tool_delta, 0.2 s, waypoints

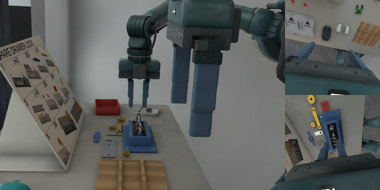R -1 254 901, 1 100 -1, 100 0 8, 27. L 58 107 371, 0 100 0, -7 0 100, 110. Base. Camera 360, 1 25 97, 100 -5 0

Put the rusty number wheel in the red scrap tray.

R496501502500500500500 B500500500
